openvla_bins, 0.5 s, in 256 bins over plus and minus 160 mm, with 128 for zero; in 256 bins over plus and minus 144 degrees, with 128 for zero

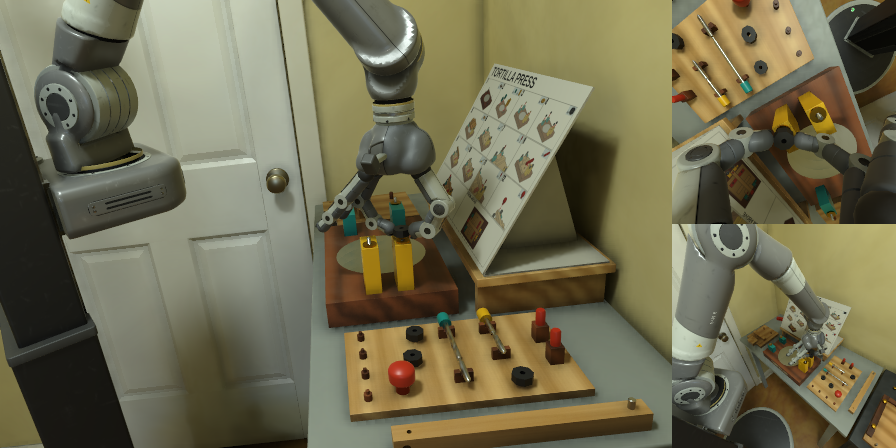R 102 15 809, 11 93 36, -85 -10 52, 24, tips 0 -25 158, 30 125 157, 0 22 160, -30 124 157. Base. Camera 461, -11 -93 -36

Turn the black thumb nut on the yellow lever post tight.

129 128 129 133 169 144 12 128 128 127 128 123 133 128 124 125 128 122 133 128 128 128
